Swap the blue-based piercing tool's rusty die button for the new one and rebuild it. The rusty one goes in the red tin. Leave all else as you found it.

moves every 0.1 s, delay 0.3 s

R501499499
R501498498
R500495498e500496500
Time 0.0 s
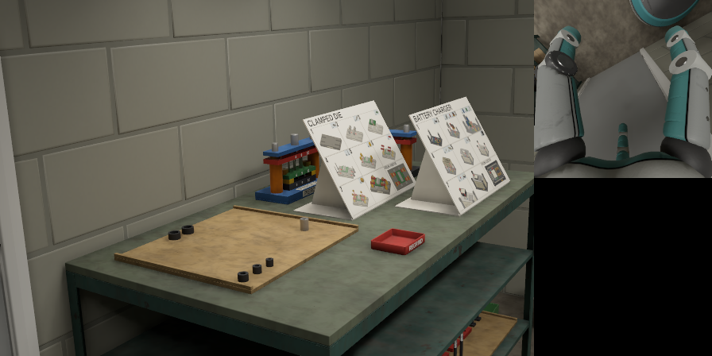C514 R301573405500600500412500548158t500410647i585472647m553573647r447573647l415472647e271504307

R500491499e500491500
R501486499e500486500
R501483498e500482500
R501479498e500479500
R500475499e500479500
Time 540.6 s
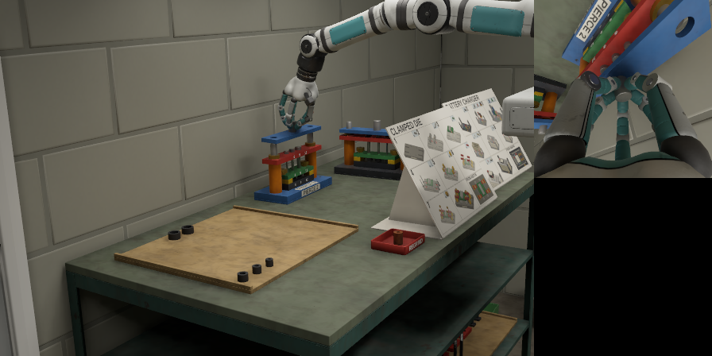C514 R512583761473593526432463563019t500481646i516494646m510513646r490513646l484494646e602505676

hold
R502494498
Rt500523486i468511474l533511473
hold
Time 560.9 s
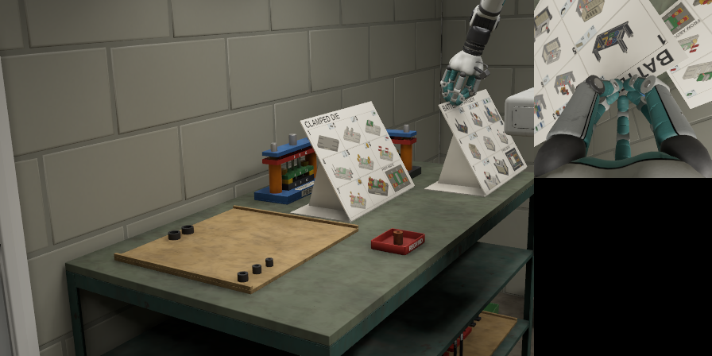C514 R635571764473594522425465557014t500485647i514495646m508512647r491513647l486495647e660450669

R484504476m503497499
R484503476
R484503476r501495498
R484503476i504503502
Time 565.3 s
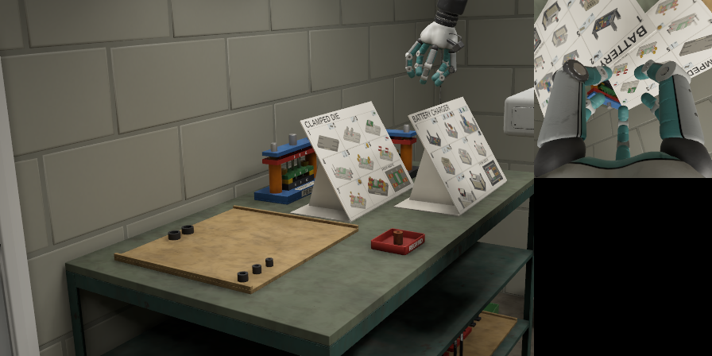C514 R604548719473594521425466557060t500462647i536488647m522531647r478531646l464488646e659434629

hold
hold
hold
hold
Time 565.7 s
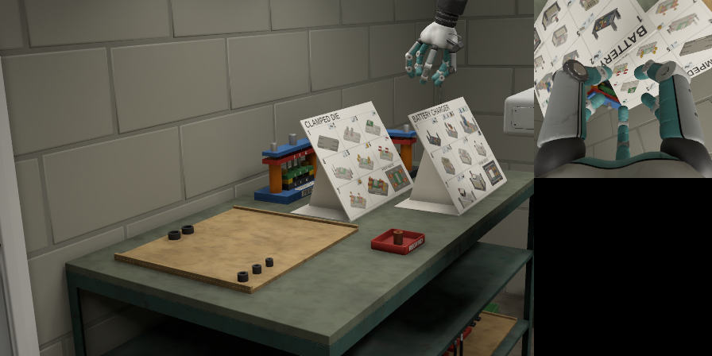C514 R604548719473594521425466557060t500462647i536488647m522531647r478531646l464488646e659434630

hold
hold
hold
hold
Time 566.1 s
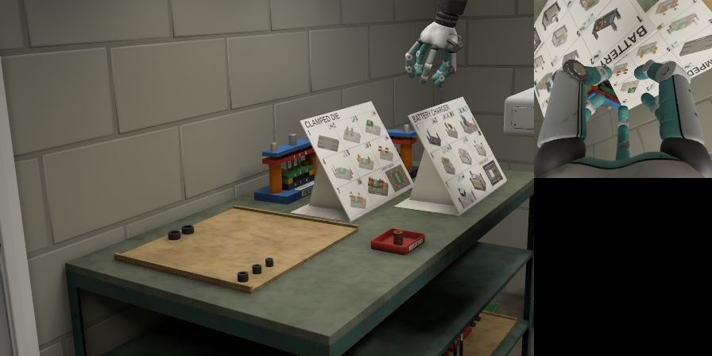C514 R604548719473594521425466557060t500462647i536488647m522531647r478531646l464488646e659434630

done
